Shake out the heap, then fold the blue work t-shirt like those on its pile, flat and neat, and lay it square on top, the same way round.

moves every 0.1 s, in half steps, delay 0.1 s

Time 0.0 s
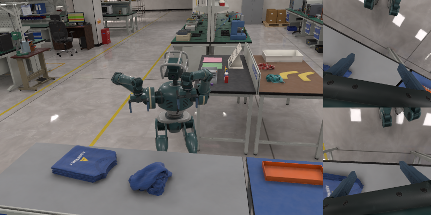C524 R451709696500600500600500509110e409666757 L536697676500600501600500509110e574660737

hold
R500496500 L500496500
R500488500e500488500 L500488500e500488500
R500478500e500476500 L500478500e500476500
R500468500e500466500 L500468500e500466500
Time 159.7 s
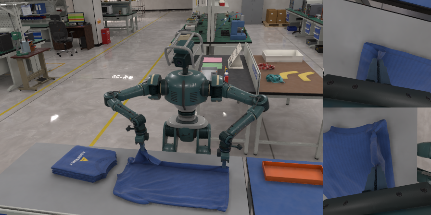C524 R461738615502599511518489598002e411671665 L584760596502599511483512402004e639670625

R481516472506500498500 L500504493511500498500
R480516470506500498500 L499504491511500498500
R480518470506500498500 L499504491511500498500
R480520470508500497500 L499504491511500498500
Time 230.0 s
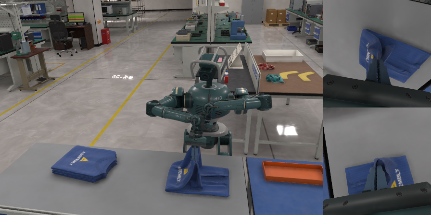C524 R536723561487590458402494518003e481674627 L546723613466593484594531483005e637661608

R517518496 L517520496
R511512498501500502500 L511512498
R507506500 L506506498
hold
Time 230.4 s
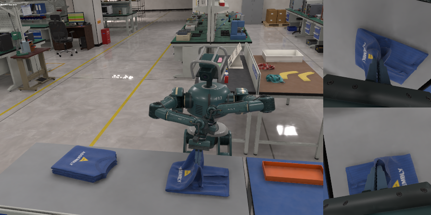C524 R540728560486590460402493518003e485676625 L549728612467593485594531483005e640664608

L500500500
hold
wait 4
R503498498 L504498499
R508494497 L509494499501500502500
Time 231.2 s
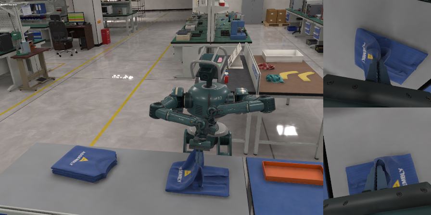C524 R541728560486590460402493518003e486676625 L550728612467593484594531483005e640664608

R515490497 L515490497
R519488497501500502500 L519488497501502502500
R525488495 L525488495
R530488494499500503500 L530488494501500502500
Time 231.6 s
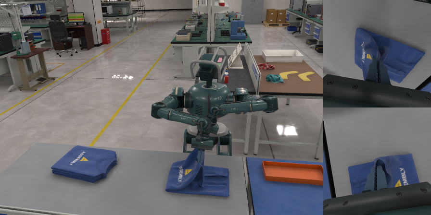C524 R544726559486591460402492518003e489675624 L553726611466593485593532483005e645664608

R533488495501498504500 L532488493501500504500e541496514
R532490493 L533490495e541498514
R532494493499500503500 L533494495501500502500e541506511
R532500493 L532500493501500502500e538510510
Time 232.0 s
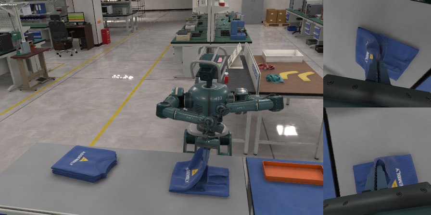C524 R551724558484590460402490517003e496674622 L561723610464592486593534483005e653664611

R533502492499500506500 L532502493501500502500e539510512
R533504492 L533504495501500502500e541510514
R532506493499500503500 L533506495499500503500
R530508494499500503500 L532508493499500503500
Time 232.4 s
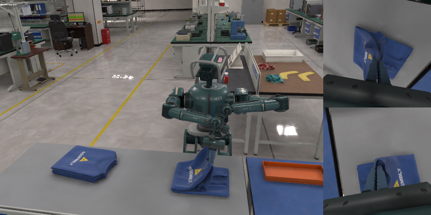C524 R558724556481590460402487517003e504674620 L568724608462591486592536483005e662666614

R527510494498500504500 L527510494501500502500
R524510496 L523510494501500502500
R517508496499500503500 L516508499
R511506498 L512506499
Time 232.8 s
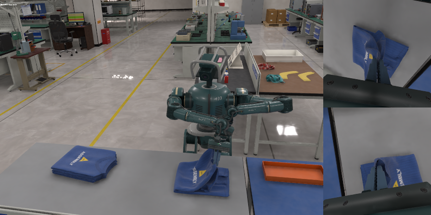C524 R564726555479589459403485518003e511675619 L573726607460591486591537483005e669669616

R506504498
hold
hold
hold
hold
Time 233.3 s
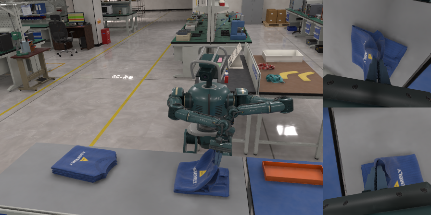C524 R565727555478589459403484518003e514676619 L574727607460591486591537483005e670670617

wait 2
R502504499 L502504499501500502500
R506508498 L506510498
R511516498499498503500 L511516498499500503500
R513522498 L513522498499500503500
R516526499499500503500 L517526496501498504500
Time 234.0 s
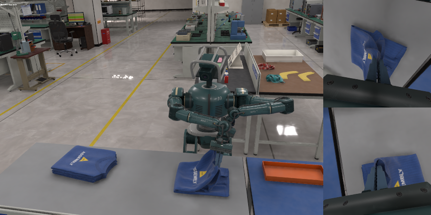C524 R566729554478589459403484517003e515677619 L575729607459590487591538483005e672672618

R517530496499500506500 L518530498
R517532496 L518532498501500504500
R518532498498500504500 L517532496
R515534497498500504500 L517534496501500504500
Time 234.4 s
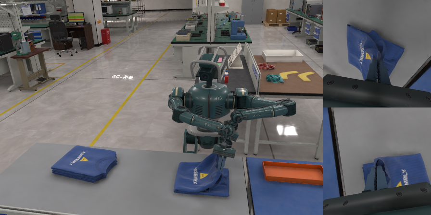C524 R570735554476588459403481517003e520680618 L579735606457589487590541484005e677677620

R515534497498500504500e526512502 L517534496501500504500e518516512
R515534497499500503500 L515534497501500504500
R513532498499500503500 L513534498
R512534497501498504500 L513534498502500503500
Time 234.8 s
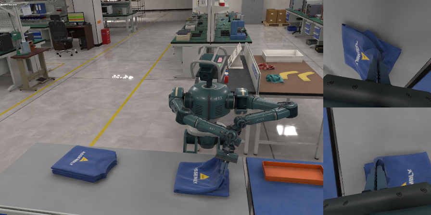C524 R573743553473586458404479517003e526684619 L583742605454588487588544484005e681681623

R512534497 L512534497502500503500
R513536498499500503500 L513534498502500503500
R512536497499500503500 L513534498502502503500
R512534497499500503500 L511536498
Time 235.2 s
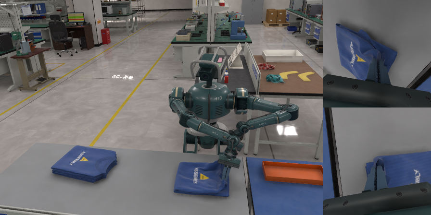C524 R576750553471586458404476517003e531689619 L585750605452587488587546485005e683686625

R511534498 L511536498502500503500
R509536499499500503500 L511536498502500503500
R509536499 L511534498502500503500
R511532498501500502500 L508532497
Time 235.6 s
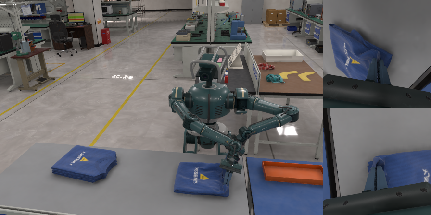C524 R578758552469585458405474517003e537695621 L588758605450586490586549485005e685690626

R508526497501500502500e522536512 L506526498501500502500e501506497
R509520499499498503500e513550513 L504520499501502502500
R502514499e501552512 L502512499
R497508499500500500500e497534507 L501508502
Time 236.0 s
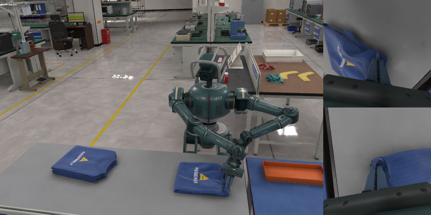C524 R580764552468585458405473516003e541703623 L589764604448585491585550485005e686692627

R494502499500502500500
L500500500
R500500500
hold
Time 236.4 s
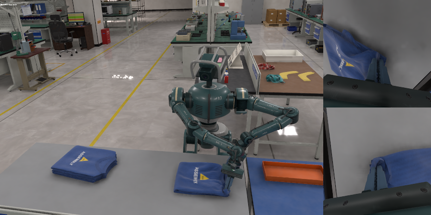C524 R580765552468585458405473517003e541707624 L589765604448585491585550485005e686692627

hold
R500500500500500500522 L500500500500500500521
hold
hold
hold
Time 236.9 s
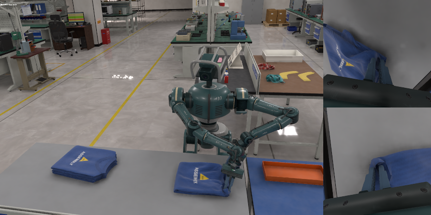C524 R580765552468585458405473517015e541707624 L589765604448585491585550484014e686692627

hold
hold
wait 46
R506500498499500496500 L504500499
R512500497497500492500 L513500498501500497500
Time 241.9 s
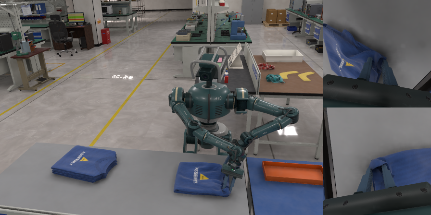C524 R580765552468585458405473517025e541707624 L589765604448585491585550485026e686692627

R519500497497500488500 L519498497499500496500
R525498495498500482500 L524496496498500494500
R527494494497500478500 L527494497500500493500
R525488495496500476500 L524490496501500490500
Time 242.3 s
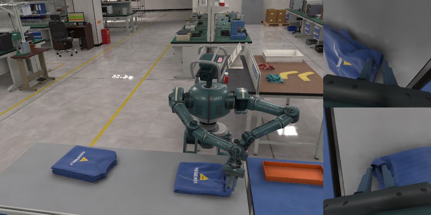C524 R584765551476587457403482517025e540707624 L593764604451587491587548484026e688691629

R522472500498500482500 L520474501499500484500
R517456503501500487500 L516456506499500477500
R516444509503500491500 L514444510499502477500
R509442510502502492500 L509440510500502478500e491458490
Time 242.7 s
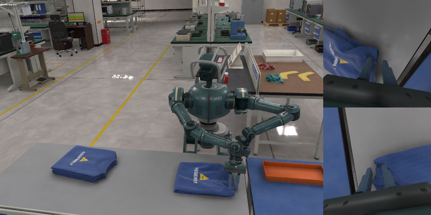C524 R589759551488589456402496517025e536706622 L598759604461592491592537484026e688687629

R505444514502508492500 L508442512500500483500e483460490
R500448514504516492503 L505446511501500487503
R495450513506522491500 L504450509503502491500
R490454517506524491500 L503450508503502493500
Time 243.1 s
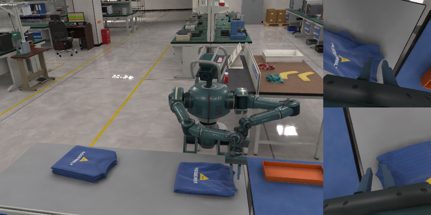C524 R590746554491590458403502524027e533701621 L600746606473596491595525483029e686679628

R481454518504526492500 L501450509503500493500
R479454519504524492500 L501452509503500493500
R473456521506524491500 L503454508502500492500
R468458521506524491504 L502452506502500492504
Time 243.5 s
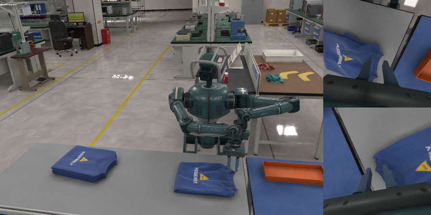C524 R586736558490592463409507541028e530697619 L600735608478597493596520483029e685674628

R461458521504524492500 L500454507503500493500e487470499
R457460522504524492500 L499458510503500493500e488470501
R452462522504524492500 L501460509503500493500
R451466524504524492500e450484497 L499460506503502493500
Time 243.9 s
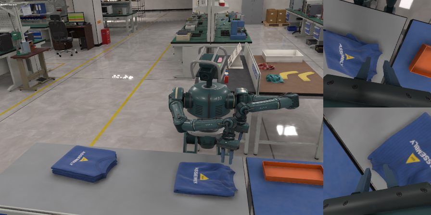C524 R578727562491594468419511558032e521696618 L601725610484599495597515483033e683668628

R448468523504522492500e441468499 L498464504503502493500
R446472524506520494503e436462502 L497468507503500493503
R444474524506520494500e437462506 L497472507501500494500e493490497
R444476524506520494504e435462510 L496472505501500494500e489482498
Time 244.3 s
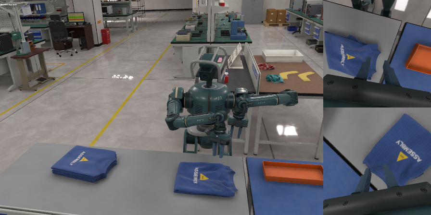C524 R567720567491596472431514571033e509690618 L600717611489599497598510483036e680664627

R444478524504518492500e437460514 L498476504503500493500
R442480522504518492500e436460519 L496478505
R441484523506518494500e436462524 L495480503502500496500
R441484523506516494500e444468524 L497482502501500494503
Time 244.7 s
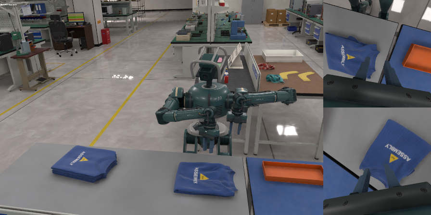C524 R554715572493597476443516581037e494682621 L600711613493600498598507483036e677660627

R440486521504516495500 L495484503501500494500
R440488521504516495503 L495484503501500494500
R440490521504516495500e447496529 L495486503
R440492521504514495500e447484533 L494488502502500496500
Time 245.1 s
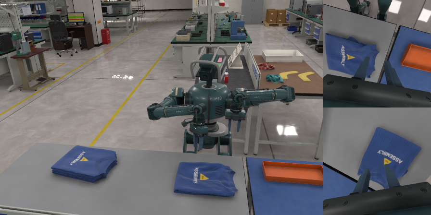C524 R541712577495598480454515587037e481678627 L599708613497600499599503483039e674657626

R447492519502512496500e454486531 L494490502
R455494516502510496500e464498525 L496494501501502497500
R466498511502508496500e475504517 L498496501
R476500507502506499500e481500515 L498496501501500497500
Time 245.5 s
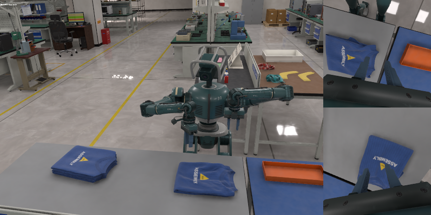C524 R529710581497598482463515592040e471676633 L597705614499600500598501483039e672655625

Re491496508 L498498501
R497498502
hold
hold
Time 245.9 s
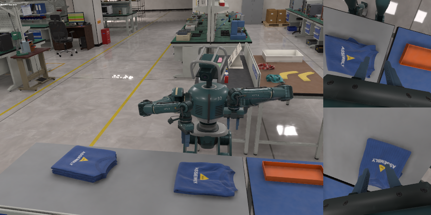C524 R526710582497598483466515593040e469676635 L597705614500600500598500482039e671655625

hold
B500498500
B501493499
B501488499
B501484498
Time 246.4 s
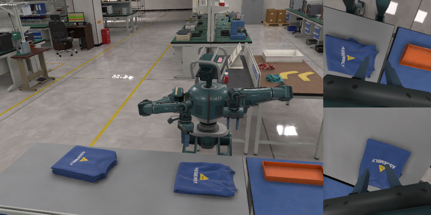C524 R525710582496598483466515593040e468676635 L596705614500600500598500482039e670655625

B501480498
B502475497
B502472497
B502469497
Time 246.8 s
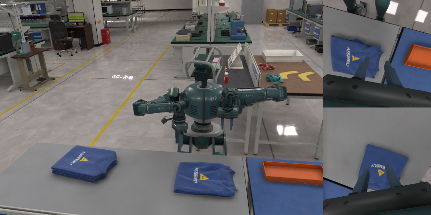C524 R515710583496598483466515593040e458676636 L587705614500600500598500482039e660655624

B502467497
B503465496
B503464496
B503463496
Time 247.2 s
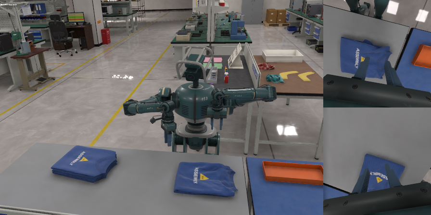C524 R499710585496598483467515593040e443676639 L571705615500600500598500481039e645655624

B502463496
R500500500 B502464496
B503466496
B503467497
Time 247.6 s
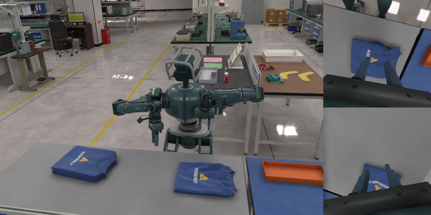C524 R481710587496598483469515594040e426676641 L554705616500600500598500480039e628655625

B502470497
B502473497
B502476497
B501479498
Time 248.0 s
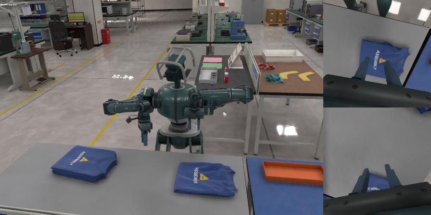C524 R467710588496598483469515594040e412676643 L540705617500600500598500479039e614655625

B501484498
B501489499
B501494499
hold
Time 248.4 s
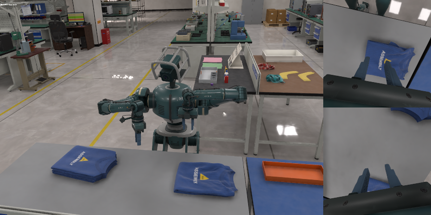C524 R459710589496598483470515594040e405676645 L532705618500600500598500478039e606655625

hold
R508504497500496500500 L500506500
R516510492501490502500 L496512498500500500503
R525518488501484502500 L493518497
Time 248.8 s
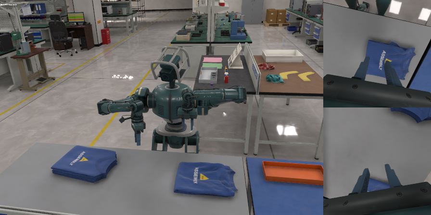C524 R459710589496598483469515594040e404676645 L531705618500600500598500478039e605655625

R535522484501480502500 L492524498
R543526478501474504500 L489532498500498500500
R548530475501470504503 L488536496
R550532474502470503500 L487538495
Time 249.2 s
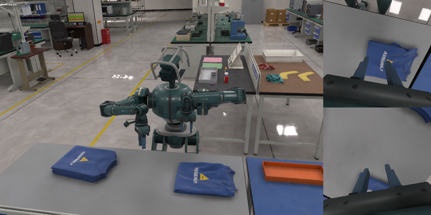C524 R466715586496599483454513588040e410678640 L529711617500600500598500479042e604657623

R550532474502470503500 L488538496
R551532475501470504500 L488536496500498500500
R551532475501470504500 L488536496500498500503
R551532475501468504500 L488538496
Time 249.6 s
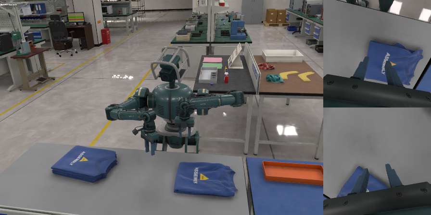C524 R477722580497599484435510575043e420681634 L526719616500600500598500479042e601659620

R553534474502468503500e549508479 L488538496e486508490
R553532474502470503500e551504483 L488536496498498501500
R551530475499470503503 L487536495
R551532475499470503500 L488538496
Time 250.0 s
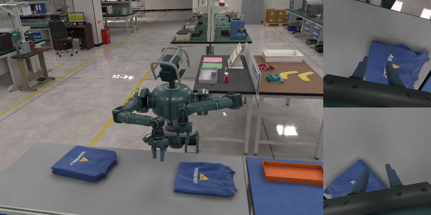C524 R489729575497599486419506558043e431683629 L524727615500600500598500480045e597662617

R550532474501470504500 L486538497
R550532474501470504500 L488536496500498500500
R551532475502470503500 L488536496
R546528479501472502500 L488532496
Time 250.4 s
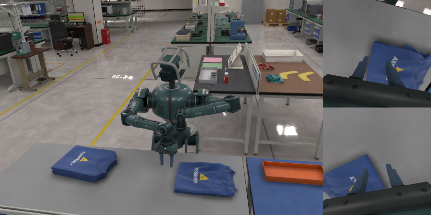C524 R500736569497599486407503538046e444686626 L521735615500600500598500481045e594665614

R538524482499476503500 L491526497
R527518487499482503500 L493520497
R519512489500488500500 L496514498
R508506494 L497506499
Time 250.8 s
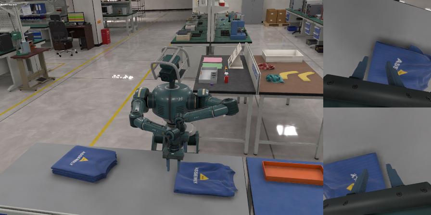C524 R508742565497599487402500520046e456689625 L519742614500600500598500482045e591668612

hold
hold
L500500500
R502502499 L500502500
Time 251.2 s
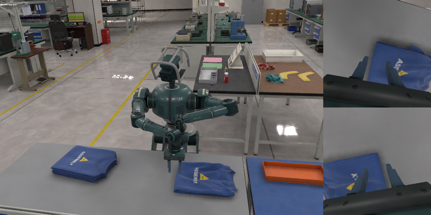C524 R510742565498599486402500518046e457690625 L518742614500600500598500482045e591669612

R500508500 L500508500500498500500
R500518500 L500518500
R500530500 L500530500
R500538500 L500540500e496514493
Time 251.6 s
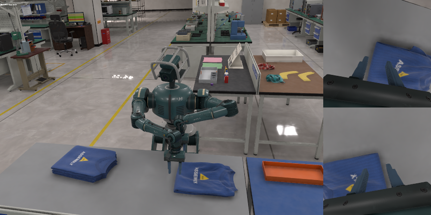C524 R510745565498599486402500518046e457691625 L518745614500600500598500482045e590670611

R497548499 L497548499e492518491
R497556499 L497554499e486526490
R498560501 L497558499501500502500e492528491
R500558500499500503500 L497558499
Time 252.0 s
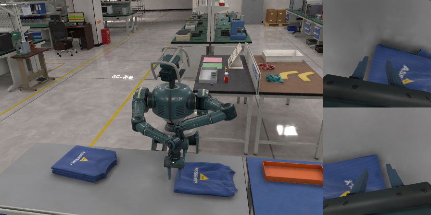C524 R509756565498599487402500518046e457696626 L518756614500600500598500482045e588674609

R497550499 L498552501
R497542499 L498544501498500501500
R497532499 L500532500
R501524502 L500522500
